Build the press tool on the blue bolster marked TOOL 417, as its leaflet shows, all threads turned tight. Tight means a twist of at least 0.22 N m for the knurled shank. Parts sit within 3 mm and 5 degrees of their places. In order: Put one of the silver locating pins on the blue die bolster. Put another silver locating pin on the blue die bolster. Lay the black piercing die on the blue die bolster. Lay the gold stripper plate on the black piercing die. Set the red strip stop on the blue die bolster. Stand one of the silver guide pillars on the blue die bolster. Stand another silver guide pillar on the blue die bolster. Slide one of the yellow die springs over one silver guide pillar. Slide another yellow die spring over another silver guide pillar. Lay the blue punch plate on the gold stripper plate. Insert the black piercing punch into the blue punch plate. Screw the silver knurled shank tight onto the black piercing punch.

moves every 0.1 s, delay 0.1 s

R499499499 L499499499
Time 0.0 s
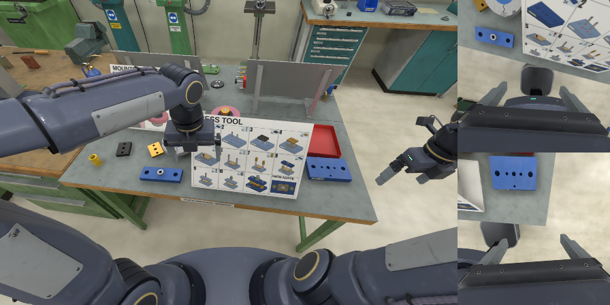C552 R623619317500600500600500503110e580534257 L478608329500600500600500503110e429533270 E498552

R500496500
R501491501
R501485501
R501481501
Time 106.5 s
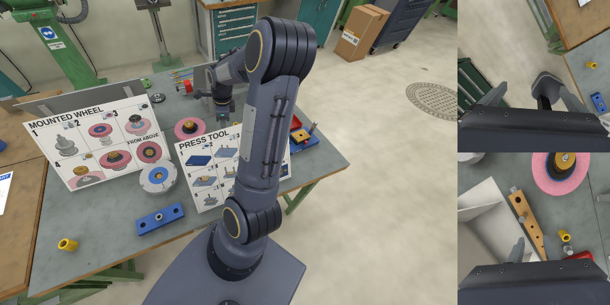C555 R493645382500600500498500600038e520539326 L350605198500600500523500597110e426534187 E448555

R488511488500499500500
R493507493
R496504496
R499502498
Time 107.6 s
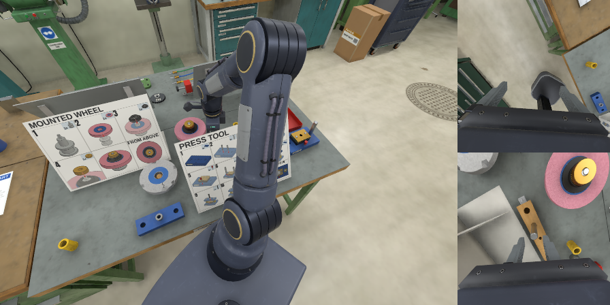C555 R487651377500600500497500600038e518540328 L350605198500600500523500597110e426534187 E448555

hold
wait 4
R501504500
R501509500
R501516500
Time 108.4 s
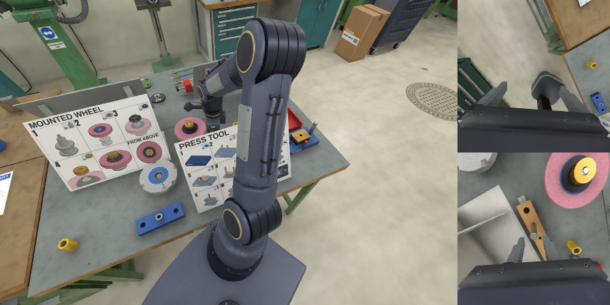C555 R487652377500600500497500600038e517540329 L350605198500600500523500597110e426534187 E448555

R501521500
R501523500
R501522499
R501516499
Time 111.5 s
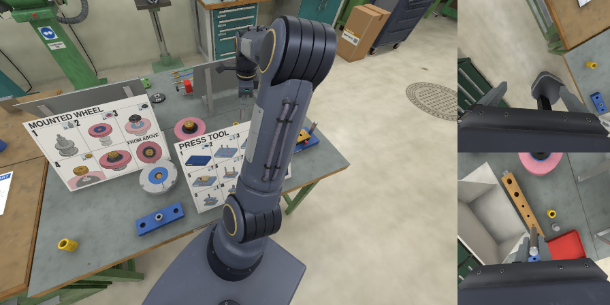C555 R521623395500600500501500600018e527537322 L350605198500600500523500597110e426534187 E448555

R554491506500502500500
R555496502500502499500
R555502499500502499500
R553510494500502500500
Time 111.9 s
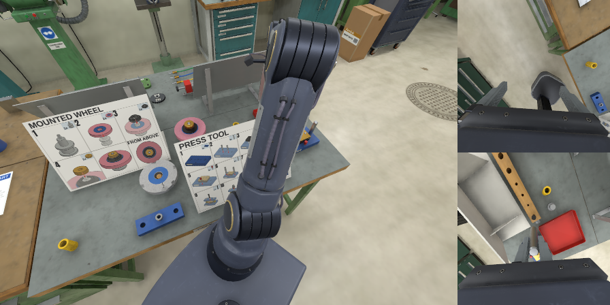C555 R544621396500600500504500600018e529539323 L349605198500600500523500597110e426534187 E448555

R552518491501502500500
R546526489501502500500
R540534488
R533541488500501499500
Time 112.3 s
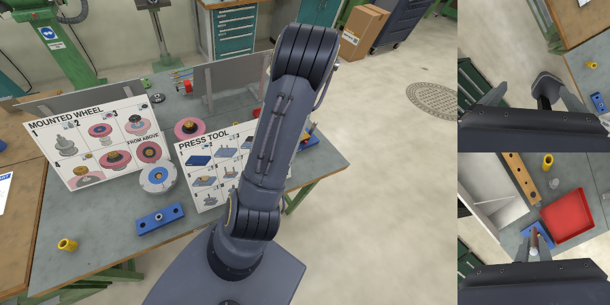C555 R562631393500600500507500600018e532541327 L349605198500600500523500597110e426534187 E448555

R525545489
R517544492500501500500
R511538495
R506529497
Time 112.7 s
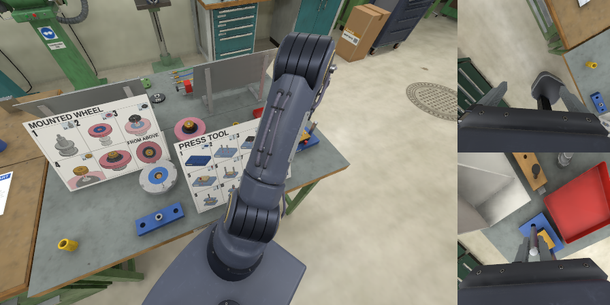C555 R573652389500600500508500600018e536549336 L349605198500600500523500597110e426534187 E448555

R502520498
R501512499
R501506499
R500502499
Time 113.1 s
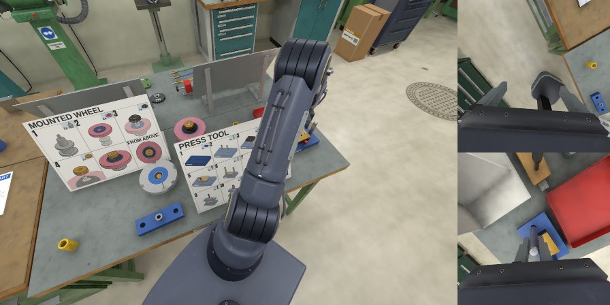C555 R573659389500600500508500600018e537552339 L349605198500600500523500597110e426534187 E448555

hold
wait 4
R500498498
hold
hold
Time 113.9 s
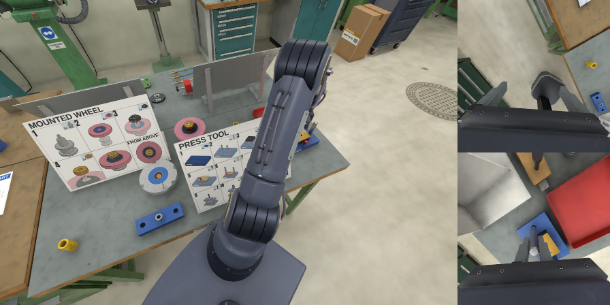C555 R573659389500600500508500600018e537552339 L349605198500600500523500597110e426534187 E448555

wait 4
R500500499
R500501499
R500502500
R500503500
R500504499
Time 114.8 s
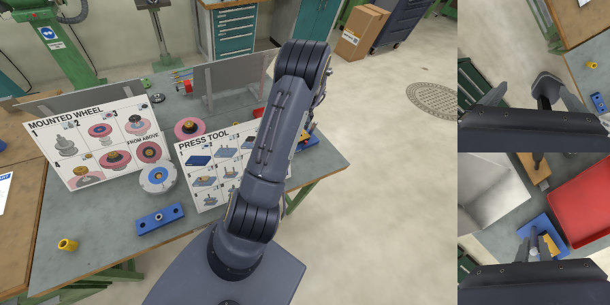C555 R573660389500600500508500600018e537553339 L349605198500600500523500597110e426534187 E448555

R500505498
R500505499
R500505499
R501504499
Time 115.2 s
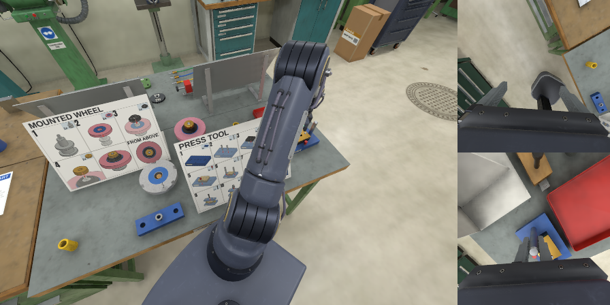C555 R573663389500600500508500600018e538554340 L349605198500600500523500597110e426534187 E448555

R501504499
R500504499
R500504499
R500503499
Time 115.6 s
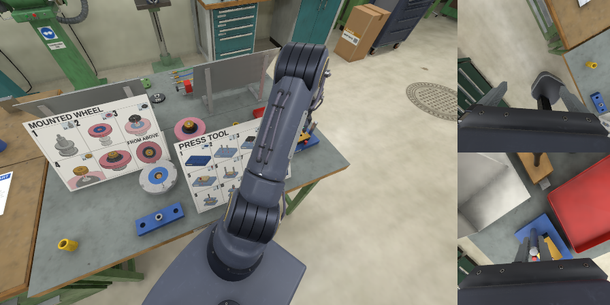C555 R573665389500600500508500600018e538555341 L349605198500600500523500597110e426534187 E448555

hold
hold
R500499499
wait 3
R501499499500500500512
hold
hold
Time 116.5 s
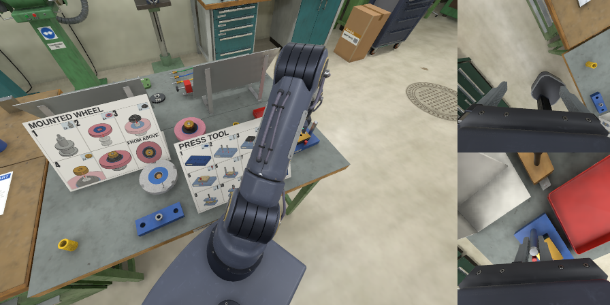C555 R573666389500600500508500600018e538555342 L349605198500600500523500597110e426534187 E448555

hold
hold
hold
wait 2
R500495499
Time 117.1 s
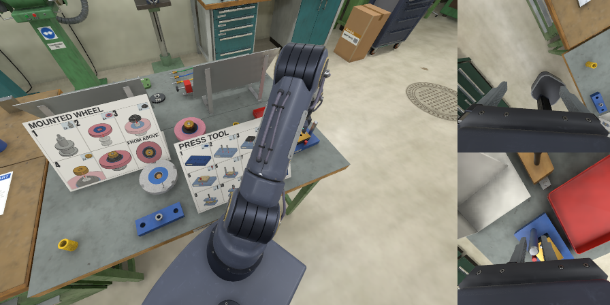C555 R573665389500600500508500600030e538555342 L349605198500600500523500597110e426534187 E448555

R500490499
R501485499
R501482499
R500476499
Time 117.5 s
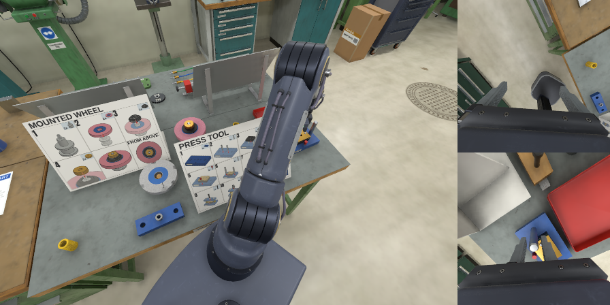C555 R573661389500600500508500600030e537552339 L349605198500600500523500597110e426534187 E448555

R500471499500500500524
R500463499
R499458499
R497451499
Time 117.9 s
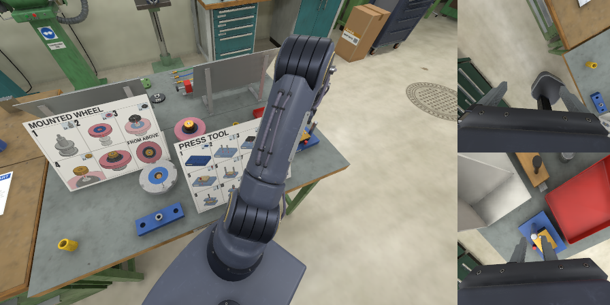C555 R573650389500600500508500600030e536548334 L349605198500600500523500597110e426534187 E448555

R495448497
R490447495
R484449493
R475454489500499500500
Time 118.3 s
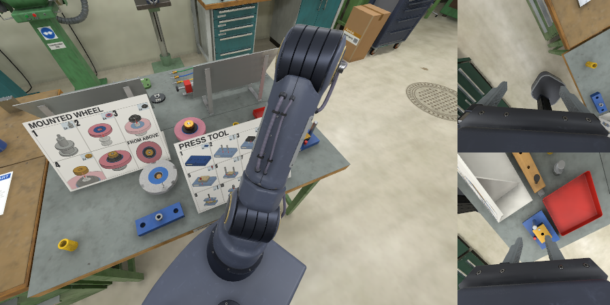C555 R570627388500600500508500600053e534541325 L349605198500600500523500597110e426534187 E448555

R467460486
R460467483
R456474482499499501500
R453480480
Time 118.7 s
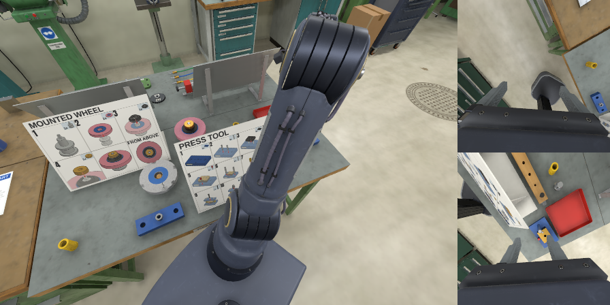C555 R557610383501600501507499600054e532534310 L349605198500600500523500597110e426534187 E448555

R452486479
R451490479500499500500
R450492479
R450495478
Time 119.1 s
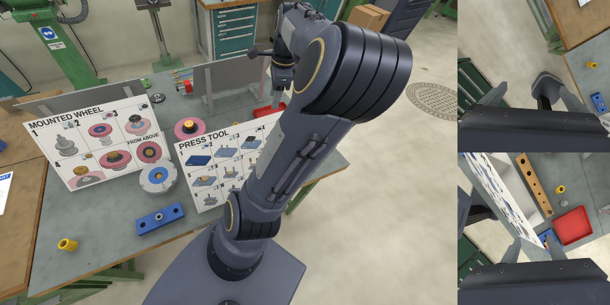C555 R536603374501600500506499600054e534531297 L349605198500600500523500597110e426534187 E448555

R451497477499499501500
R450499477
R450500477500499501500
R450502477
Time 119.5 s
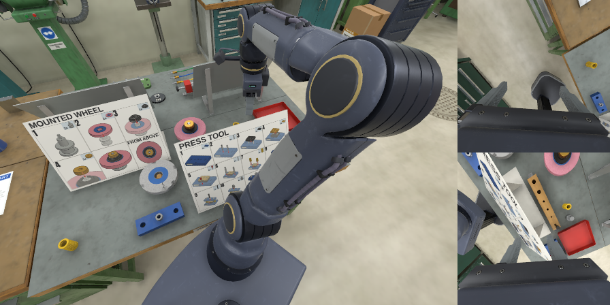C555 R514602365501600500505500600054e537531291 L349605198500600500523500597110e426534187 E448555

R451503477499499500500
R451505477
R450506476500499501500
R452507476
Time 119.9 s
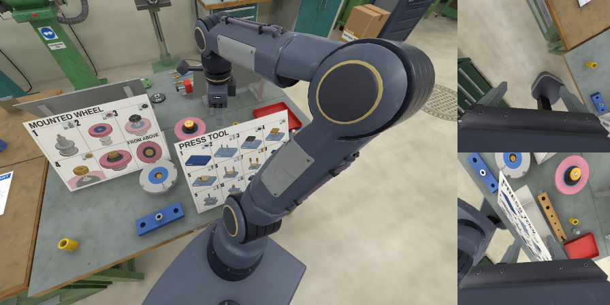C555 R492603355501600500503500600054e538532294 L349605198500600500523500597110e426534187 E448555

R453507476499499501500
R453509476
R451510476
R452511475500499501500
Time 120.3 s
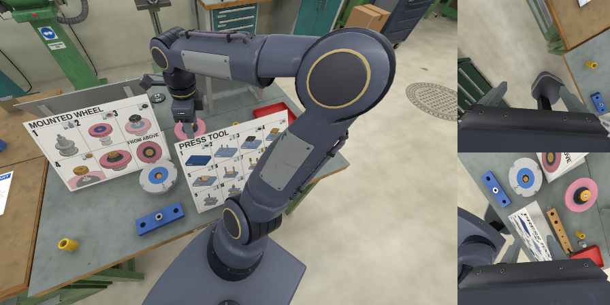C555 R471606345501600500502500600054e535532303 L349605198500600500523500597110e426534187 E448555

R452511475
R454512476
R455514475
R455515474500499501500e461512530
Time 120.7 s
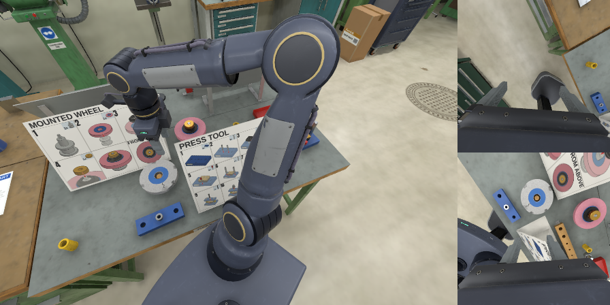C555 R447612333501600500501500600054e520536320 L349605198500600500523500597110e426534187 E448555

R455516474e457514526
R455517475
R456517474500499501500
R458518475
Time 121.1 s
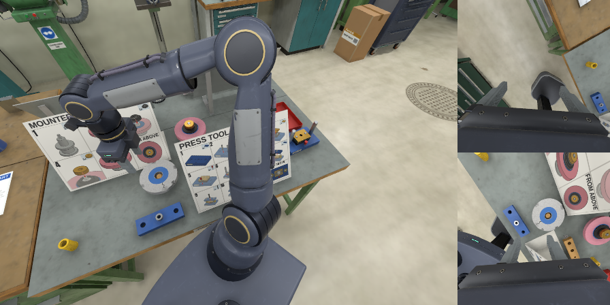C555 R427620322500600500500500600054e500542329 L350605198500600500523500597110e427534187 E448555

R457520474
R458521475500499500500
R459522474
R459523474
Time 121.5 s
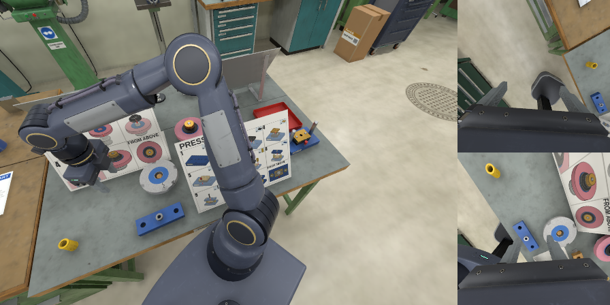C555 R411628312501600500499500600054e484548329 L350605198500600500523500597110e427534187 E448555

R460524474
R461526474
R463527475500499501500e460528485
R464528475e461530483
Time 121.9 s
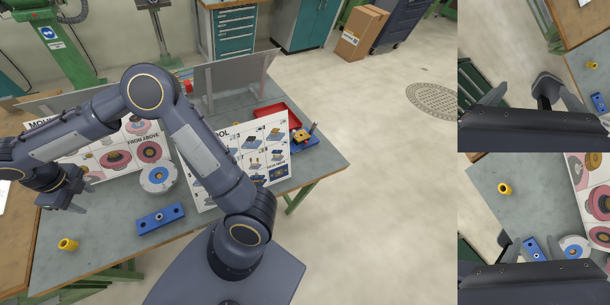C555 R393638301501600500499500600054e464557324 L350605198500600500523500597110e427534187 E448555

R464530475e463532479
R465531474500499501500
R468532475
R472531477
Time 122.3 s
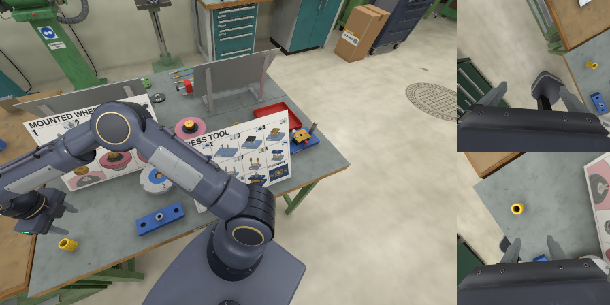C555 R375653288501600500498500600054e444575311 L350605198500600500523500597110e427534187 E448555

R477528481
R483521486
R488515490
R493508495
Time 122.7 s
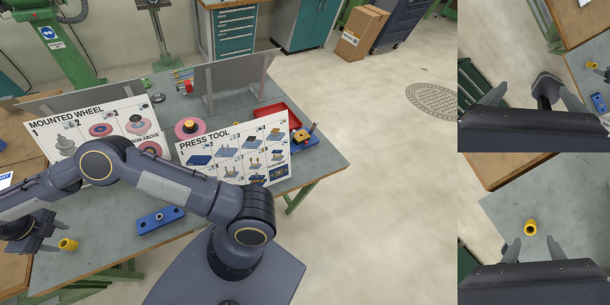C555 R366664281501600500497500600054e438584304 L350605198500600500523500597110e427534187 E448555

R497505497
R499501499
R500500499
R501499500
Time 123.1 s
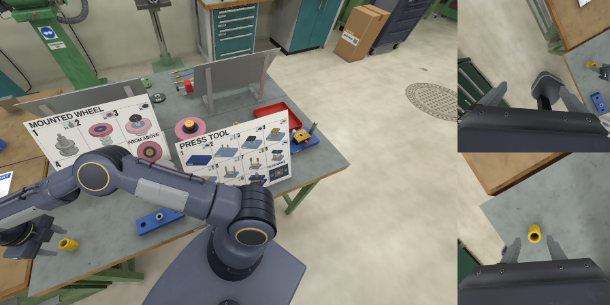C555 R363667279501600500497500600054e436588301 L350605198500600500523500597110e427534187 E448555

hold
hold
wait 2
R502499501
R503499501
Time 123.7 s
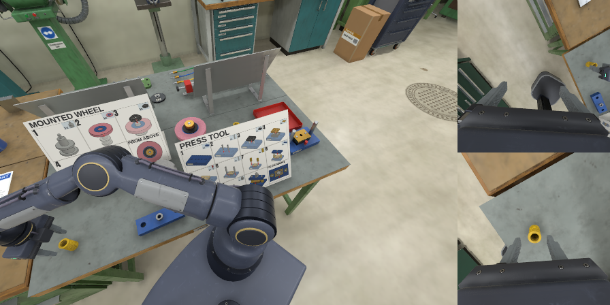C555 R363667279501600500497500600054e436588301 L350605198500600500523500597110e427534187 E448555

hold
hold
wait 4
R502503501
R502509501
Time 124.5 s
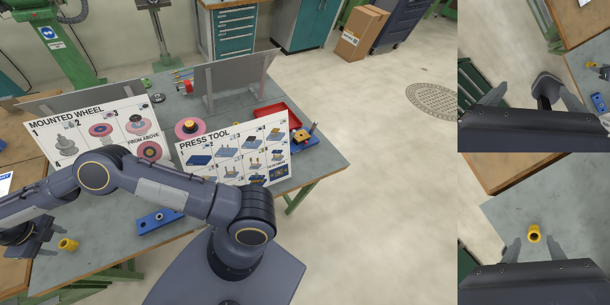C555 R364667279500600500497500600054e436587302 L350605198500600500523500597110e427534187 E448555

R502515501500499501500
R502518501
R502516501500500500500
R501511500
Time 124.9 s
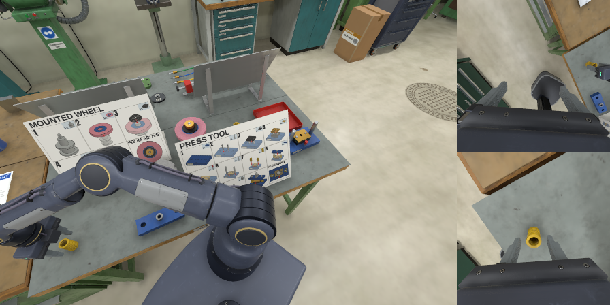C555 R364675280500600500497500600054e435591302 L350605198500600500523500597110e427534187 E448555

R501504500
hold
hold
R501499501500500500460
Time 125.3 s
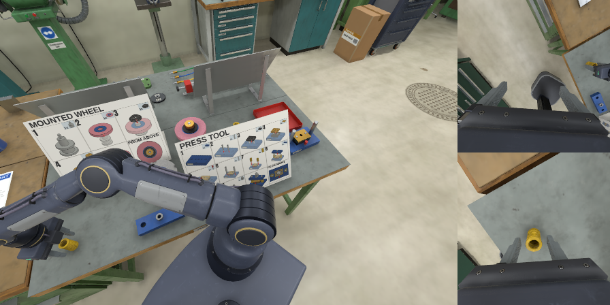C555 R364676279500600500497500600054e435592302 L350605198500600500523500597110e427534187 E448555

R501499501500500500460
R502499500500500500460
hold
R501499500500500501460
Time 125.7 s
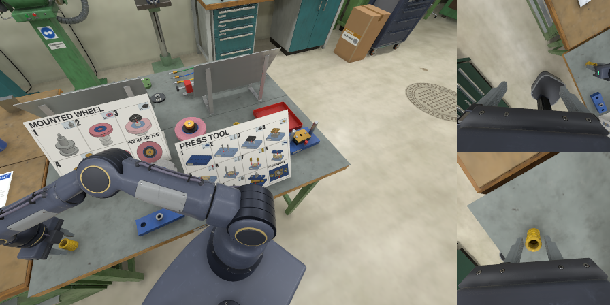C555 R364676280500600500497500600032e435592302 L350605198500600500523500597110e427534187 E448555

R501499500500500501468
hold
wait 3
R501493500
R502486501
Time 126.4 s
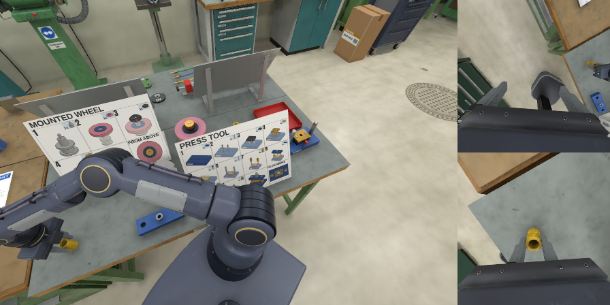C555 R364676280500600500497500600031e435591302 L350605198500600500523500597110e427534187 E448555

R504478503
R507473506
R514466516e513476518
R522463526e519471528
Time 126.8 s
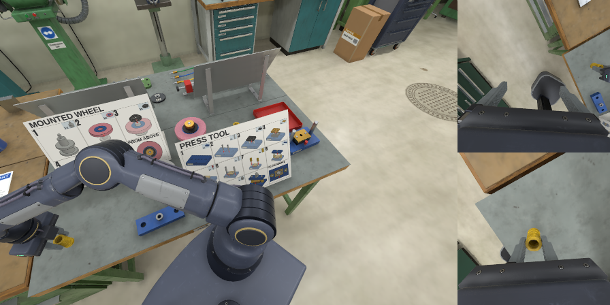C555 R366666281500600500497500600031e437586304 L350605198500600500523500597110e427534187 E448555

R528466533
R532471536500499499500
R534477536
R536479538
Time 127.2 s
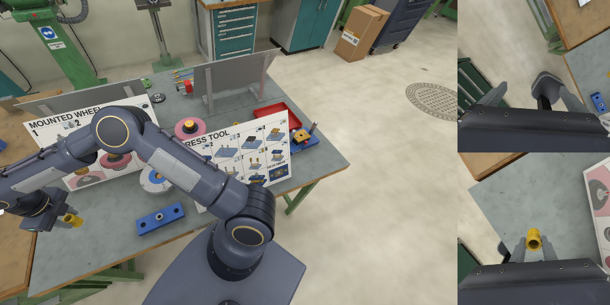C555 R378653296500600500496500600031e448572316 L350606198500600500524500597110e427534187 E448555

R537482537500499500500
R537484537
R538486537e537484525
R539487537
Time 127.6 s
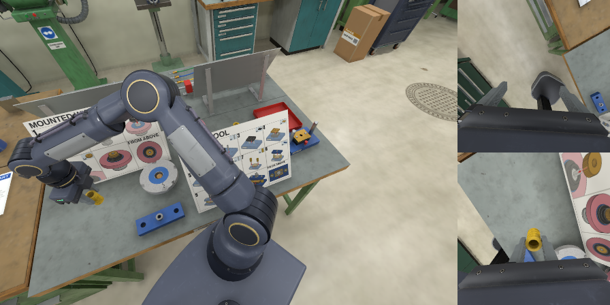C555 R395645314499600500495500600031e468560331 L350606198500600500523500597110e427534187 E448555

R540488537500499499500
R540489537
R541490537500499500500
R542491536
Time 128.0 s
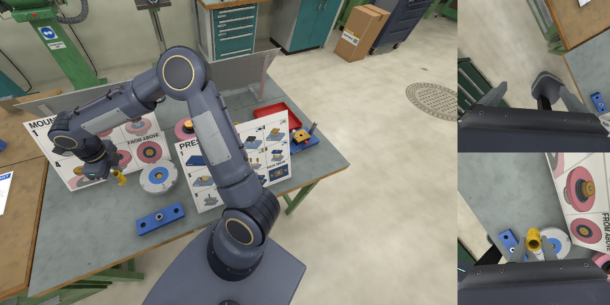C555 R410641328500600500494500600031e480555336 L350606198500600500523500597110e427534187 E448555

R542492535
R542493534500499499500
R542493533e537492502
R543494534e537493500
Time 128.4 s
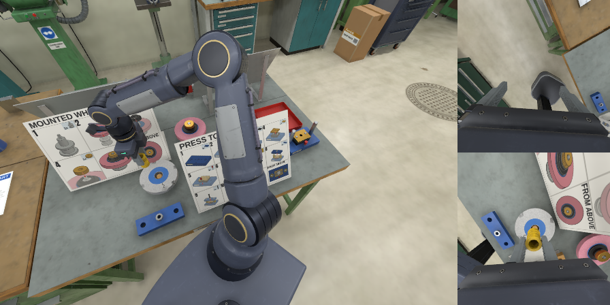C555 R427638342500600500493500600031e498549338 L350605198500600500523500597110e427534187 E448555

R545495534500499500500
R545495532
R545495531
R545496530
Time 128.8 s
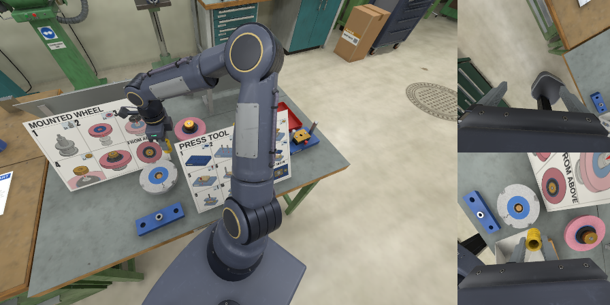C555 R446636357500600500492500600031e513545336 L350605198500600500523500597110e426534187 E448555

R546496530500499500500
R547497529
R547497528501499500500
R547498527
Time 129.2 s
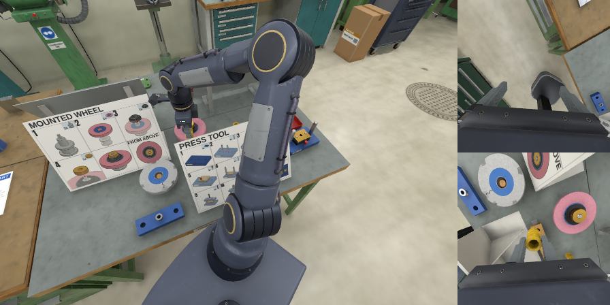C555 R469635371499600500490500600031e526542329 L350605198500600500523500597110e426534187 E448555

R547498526500499499500
R548499526
R549500525500499500500
R549499524
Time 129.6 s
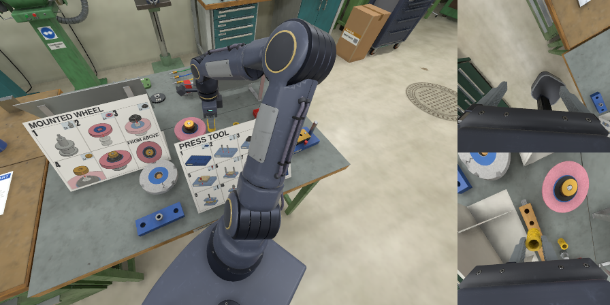C555 R487635381500600500489500599031e530541327 L350605198500600500523500597110e426534187 E448555

R551499522
R550500520501499500500
R550501520e511504503
R552501519500499499500
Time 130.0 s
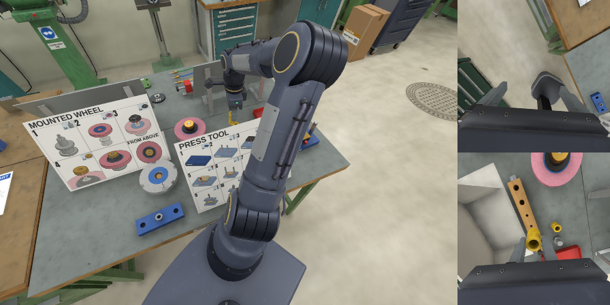C555 R508635391499600500488500599031e533541325 L350605198500600500523500597110e426534187 E448555

R551502517
R552502516500499500500
R552503514
R554503513501499500500
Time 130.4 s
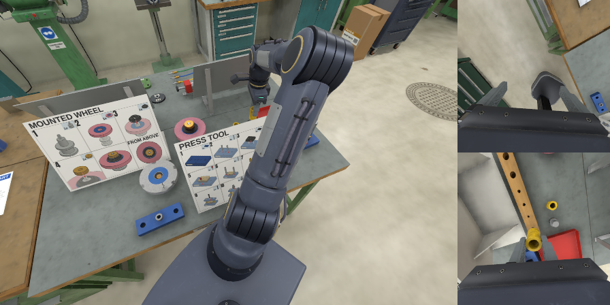C555 R531636398500600500486500599031e538544328 L349606198500600500523500597110e426534187 E448555

R553503511
R553503509500499499500
R554504508500499499500
R555505506
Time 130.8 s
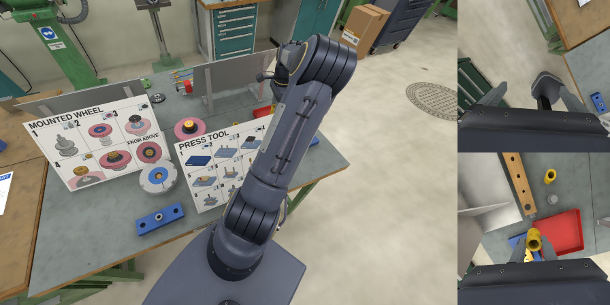C555 R557638404500600500485500599031e545550332 L349605198500600500523500597110e426534187 E448555

R554505503500499500500
R555505502
R554506500501499500500
R553507497501499500500
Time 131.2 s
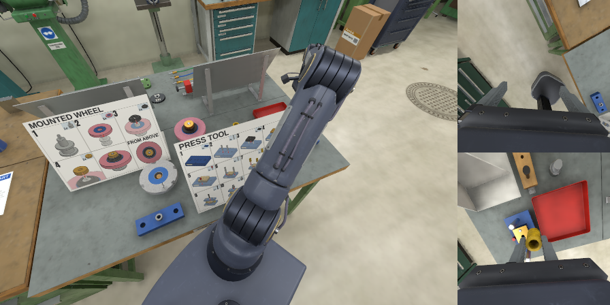C555 R580641405500600500483500599031e553558336 L349605198500600500523500597110e426534187 E448555

R547507495
R540506494
R531505495500499499500
R522504496
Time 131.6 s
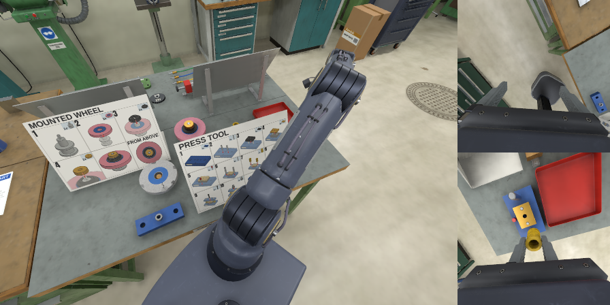C555 R596644403500600500483500598031e559564337 L349605198500600500523500597110e426534187 E448555

R513502497
R507501498
hold
R501500499
